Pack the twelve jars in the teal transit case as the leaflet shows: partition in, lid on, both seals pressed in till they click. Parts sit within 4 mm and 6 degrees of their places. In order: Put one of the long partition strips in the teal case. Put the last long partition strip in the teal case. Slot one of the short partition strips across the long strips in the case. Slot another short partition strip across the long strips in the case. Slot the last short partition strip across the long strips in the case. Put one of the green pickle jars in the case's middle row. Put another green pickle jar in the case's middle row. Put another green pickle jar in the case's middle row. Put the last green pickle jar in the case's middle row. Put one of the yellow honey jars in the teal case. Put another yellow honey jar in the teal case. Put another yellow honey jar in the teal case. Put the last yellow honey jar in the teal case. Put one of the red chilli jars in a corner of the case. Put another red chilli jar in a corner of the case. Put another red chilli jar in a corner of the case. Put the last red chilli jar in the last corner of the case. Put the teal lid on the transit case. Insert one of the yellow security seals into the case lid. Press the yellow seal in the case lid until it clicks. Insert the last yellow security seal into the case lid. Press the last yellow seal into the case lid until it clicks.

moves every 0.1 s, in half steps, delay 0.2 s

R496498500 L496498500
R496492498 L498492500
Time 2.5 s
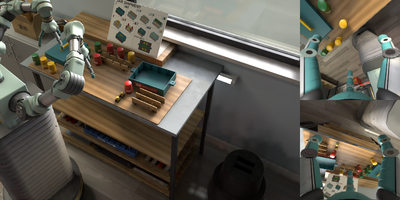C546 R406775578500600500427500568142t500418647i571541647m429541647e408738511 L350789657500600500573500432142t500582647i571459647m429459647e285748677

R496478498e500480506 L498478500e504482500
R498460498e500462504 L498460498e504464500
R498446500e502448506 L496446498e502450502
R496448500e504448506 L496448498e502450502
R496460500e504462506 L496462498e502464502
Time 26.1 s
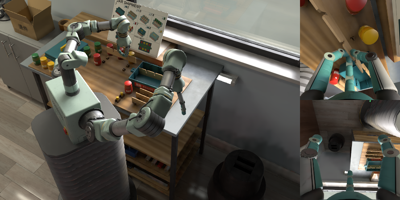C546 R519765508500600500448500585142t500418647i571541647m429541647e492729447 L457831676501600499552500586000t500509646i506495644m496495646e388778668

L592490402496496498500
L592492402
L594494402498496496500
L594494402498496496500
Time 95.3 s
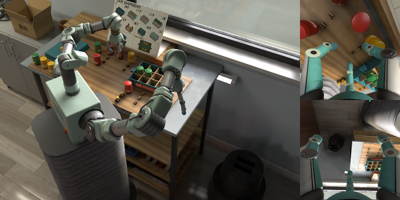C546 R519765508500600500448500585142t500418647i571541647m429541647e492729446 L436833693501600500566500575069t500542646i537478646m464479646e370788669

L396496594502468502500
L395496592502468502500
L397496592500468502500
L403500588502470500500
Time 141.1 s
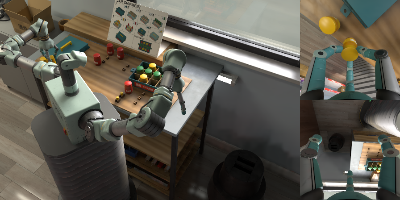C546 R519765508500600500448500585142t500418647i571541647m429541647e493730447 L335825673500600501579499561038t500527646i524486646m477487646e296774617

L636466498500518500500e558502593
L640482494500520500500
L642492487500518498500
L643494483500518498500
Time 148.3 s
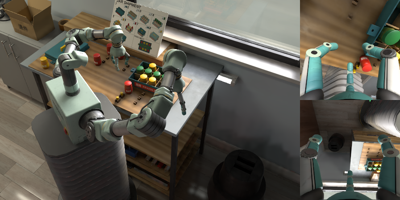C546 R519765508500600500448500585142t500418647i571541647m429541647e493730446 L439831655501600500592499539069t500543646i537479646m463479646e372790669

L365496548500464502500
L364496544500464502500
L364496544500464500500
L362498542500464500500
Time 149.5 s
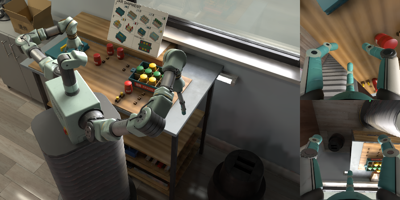C546 R519765508500600500448500585142t500418647i571541647m429541647e493730447 L368831677500600500550500587069t500543646i537479646m463479646e309780639

L359496525500466502500
L359498523500464502500
L359500521502464500500
L359504519502466500500
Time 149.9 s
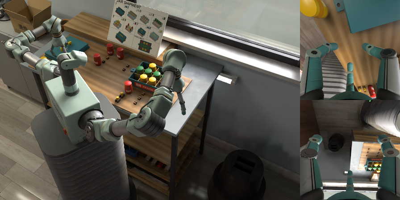C546 R519765508500600500448500585142t500418647i571541647m429541647e493730447 L344831682500600500531500595069t500543646i537479646m463479646e301778627

L365510516502472500500e478500459
L379518513500478502500e484508471
L414524509
L450526505
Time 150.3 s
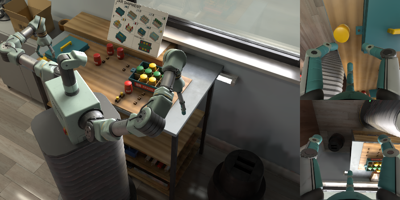C546 R519765508500600500448500585142t500418647i571541647m429541647e493730447 L321833685501600500513500599069t500543646i537479646m463479646e296778619

L478520501
hold
L498500496
hold
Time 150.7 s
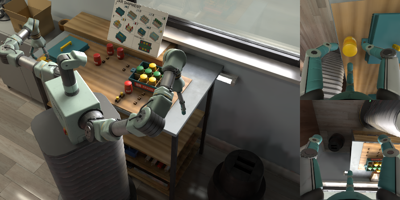C546 R519765508500600500448500585142t500418647i571541647m429541647e493730447 L314837686500600500511500599069t500543646i537479646m463479646e296780618

hold
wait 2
L502496496
hold
L502496496
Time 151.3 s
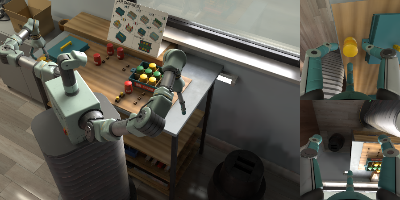C546 R519765508500600500448500585142t500418647i571541647m429541647e493730447 L314837686500600500511500599069t500543646i537479646m463479646e296779618

hold
hold
L502516498t500492500i493504500m507504500
L502532496t500488500i490506500m510505500
L502534496t500488500i490506500m510505500
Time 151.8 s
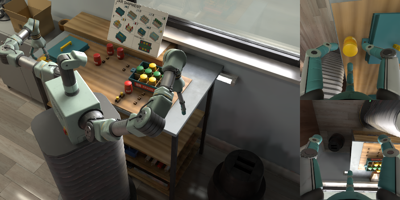C546 R519765508500600500448500585142t500418647i571541647m429541647e493730447 L315837686500600500511500599066t500541646i536480647m464480646e296780618

L502520496m507504500
L500506498t500493498i490506497m509505497
Lt500483493i478513490m521512490
Lt500474488i469518481m530517482
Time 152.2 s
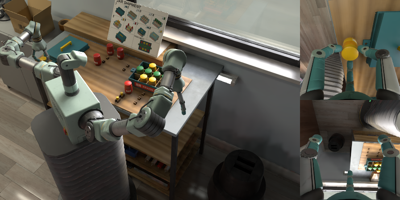C546 R519765508500600500448500585142t500418647i571541647m429541647e493730447 L315842686500600500511500599041t500529646i525485646m476486646e295782618

L500494498m528516484
L500482496t500477489i471517483m527515485
L500466496t500478490i472517484m525515486
L498436496i473516484m525514486
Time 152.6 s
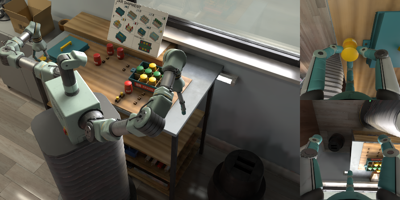C546 R519765508500600500448500585142t500418647i571541647m429541647e493730447 L315842686500600500511500599037t500527645i524486646m478487644e295782618

L498408498t500479491i473516485m524514487e506456502
L498388498i474516485
L498386498t500480491
L498408496m523513487
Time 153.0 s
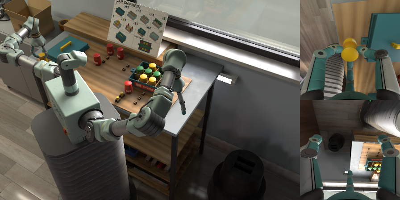C546 R519765508500600500448500585142t500418647i571541647m429541647e493730447 L315829686500600500511500599037t500527645i524486646m478487645e296775618

L500436498i475516486m523513488
L500464498
hold
hold
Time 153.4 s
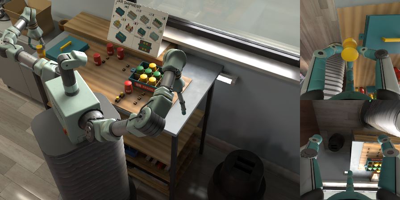C546 R519765508500600500448500585142t500418647i571541647m429541647e493730447 L315816686500600500511500599037t500527645i524486646m478487645e298767618

hold
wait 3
B500500495
B500500482
B499501463
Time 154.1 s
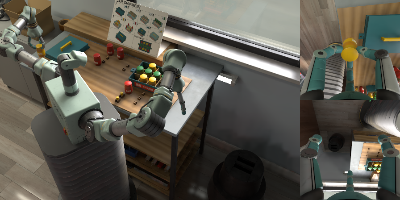C546 R519765508500600500448500585142t500418647i571541647m429541647e493730447 L315816686500600500511500599037t500527645i524486646m478487645e298767618

B498501447
L500496496 B498501440
B499501442
B499501452
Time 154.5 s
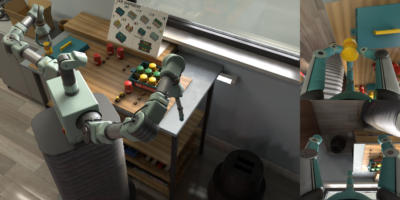C546 R515765492500600500460500591142t500418647i571541647m429541647e481730435 L336816695500600500524500597037t500527645i524486646m478487645e310767630

B499501468
hold
hold
hold
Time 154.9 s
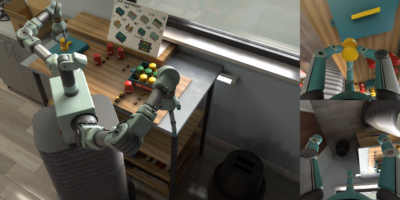C546 R511765481500600500469500595142t500418647i571541647m429541647e471730427 L353816701500600500533500594037t500527645i524486646m478487645e321767639

hold
hold
L513494491
L531492488
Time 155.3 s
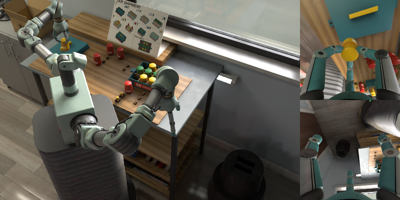C546 R510765481500600500469500595142t500418647i571541647m429541647e471730427 L352816701500600500533500594037t500527645i524486646m478487645e320767639

L565492478
L594492468
L620492461e530512536
L632494456e539518546
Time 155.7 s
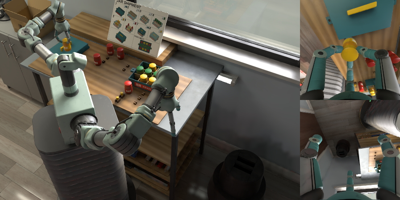C546 R510765481500600500469500595142t500418647i571541647m429541647e471730427 L361816698500600500533500594037t500527645i524486646m478487645e322767640

L636494456e551520555
L636496456e560520559
L636496456e568524562
L636496456500502498500
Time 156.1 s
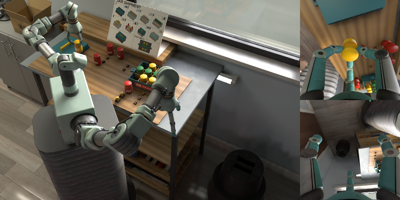C546 R511765481500600500469500595142t500418647i571541647m429541647e471730427 L381815692499600500533500594037t500527645i524486646m478487645e330770649

L635496454
L635496454
L635496454t500481492i476517486
L634496456
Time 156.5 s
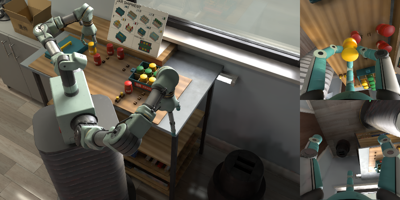C546 R510765481500600500469500595142t500418647i571541647m429541647e471730427 L405815685500600500534500594037t500527645i524486646m478487645e344774660

L632498458
Re500500502 L630500458e657584547
Re500500502 L632498456e656564533
L635494454i475515486m521512489e654526521
